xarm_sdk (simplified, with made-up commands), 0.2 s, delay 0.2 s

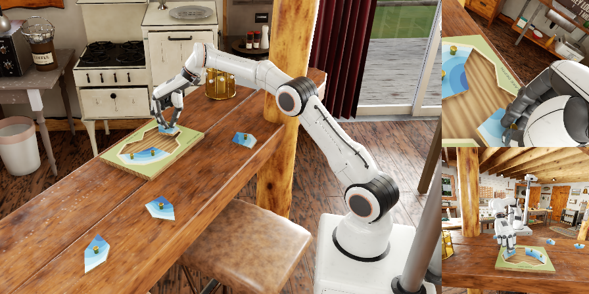R 776 -309 60, -1 9 -100, 98 19 1, 2, tips 22 55 176, 34 75 178, 8 82 178, -14 60 79, -31 59 72. Base. Camera 248 1023 895, 20 -81 -55, -97 -24 0
arm.set_servo_cartesian([776.0, -308.9, 60.3, 179.7, -4.9, 101.2])
arm.set_gripper_position(13)
arm.move_thumb(21.6, 55.4, 176.2)
arm.move_index(33.9, 75.4, 177.6)
arm.move_middle(8.3, 82.0, 177.8)
arm.move_ring(-14.0, 60.1, 79.4)
arm.move_little(-30.9, 59.1, 72.2)
base.move(0.0, 0.0, 0.0)

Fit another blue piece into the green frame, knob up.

arm.set_servo_cartesian([775.3, -308.2, 54.9, 178.4, -4.2, 106.5])
arm.set_gripper_position(0)
arm.move_thumb(22.4, 65.9, 172.4)
arm.move_index(32.8, 71.5, 176.2)
arm.move_middle(8.3, 75.4, 175.1)
arm.move_ring(-14.3, 60.5, 79.1)
arm.move_little(-30.3, 59.1, 72.2)
base.move(-0.1, 0.0, 0.0)
